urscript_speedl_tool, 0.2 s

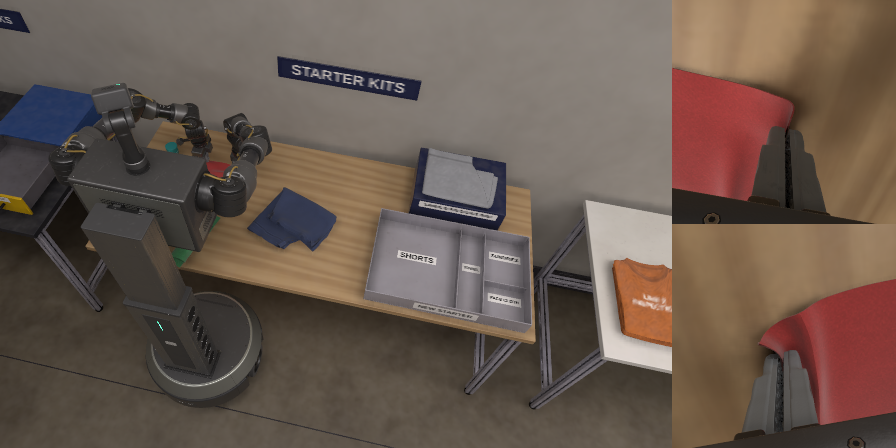R -342 1663 1468, 1 100 -1, -19 -1 -98, 3. L -514 1634 1517, 3 99 15, 19 -15 97, 2. Base. Camera 1681, 4 81 58, 100 -5 0

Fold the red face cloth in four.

speedl(in_tool([0.010, 0.014, -0.098, 0.45, 0.00, 0.01]), a=5) # right
rq_move(245) # right
speedl(in_tool([0.001, -0.012, -0.041, -0.16, -0.02, 0.00]), a=5) # left
rq_move(255) # left
set_base([0.000, 0.000, 0.00])
